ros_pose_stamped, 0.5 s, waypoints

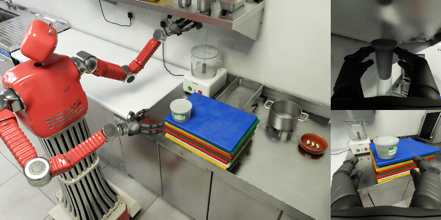R 477 251 214, 32 93 -18, 94 -33 1, 122, tips 19 -70 146, 18 69 147, -18 69 147, -18 -69 147. L 326 834 511, 76 45 46, 51 -86 0, 38, tips 18 23 147, 18 -31 150, -18 -39 146, -18 39 146. Camera 1183 -477 1117, -50 59 -64, 78 62 -4
right_pose: {position: {x: 0.4774, y: 0.2515, z: 0.2138}, orientation: {x: -0.624, y: -0.446, z: -0.525, w: 0.370}}
right_gripper: {position: 0.1223}
right_thumb: {thumb_x: 0.0187, thumb_y: -0.0696, thumb_z: 0.1462}
right_index: {index_x: 0.0184, index_y: 0.0687, index_z: 0.1465}
right_middle: {middle_x: -0.0184, middle_y: 0.0694, middle_z: 0.1467}
right_ring: {ring_x: -0.0184, ring_y: -0.0692, ring_z: 0.1468}
left_pose: {position: {x: 0.3257, y: 0.8338, z: 0.5105}, orientation: {x: -0.501, y: -0.135, z: -0.825, w: 0.226}}
left_gripper: {position: 0.0380}
left_thumb: {thumb_x: 0.0185, thumb_y: 0.0230, thumb_z: 0.1465}
left_index: {index_x: 0.0184, index_y: -0.0310, index_z: 0.1499}
left_middle: {middle_x: -0.0184, middle_y: -0.0388, middle_z: 0.1463}
left_ring: {ring_x: -0.0184, ring_y: 0.0390, ring_z: 0.1463}

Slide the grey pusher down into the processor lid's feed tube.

right_pose: {position: {x: 0.4773, y: 0.2514, z: 0.2139}, orientation: {x: -0.623, y: -0.446, z: -0.525, w: 0.370}}
right_gripper: {position: 0.1224}
right_thumb: {thumb_x: 0.0183, thumb_y: -0.0690, thumb_z: 0.1463}
right_index: {index_x: 0.0184, index_y: 0.0693, index_z: 0.1467}
right_middle: {middle_x: -0.0184, middle_y: 0.0688, middle_z: 0.1466}
right_ring: {ring_x: -0.0184, ring_y: -0.0689, ring_z: 0.1460}
left_pose: {position: {x: 0.3415, y: 0.8425, z: 0.5009}, orientation: {x: -0.521, y: -0.140, z: -0.812, w: 0.222}}
left_gripper: {position: 0.0231}
left_thumb: {thumb_x: 0.0185, thumb_y: 0.0193, thumb_z: 0.1456}
left_index: {index_x: 0.0184, index_y: -0.0255, index_z: 0.1488}
left_middle: {middle_x: -0.0184, middle_y: -0.0391, middle_z: 0.1463}
left_ring: {ring_x: -0.0184, ring_y: 0.0393, ring_z: 0.1464}
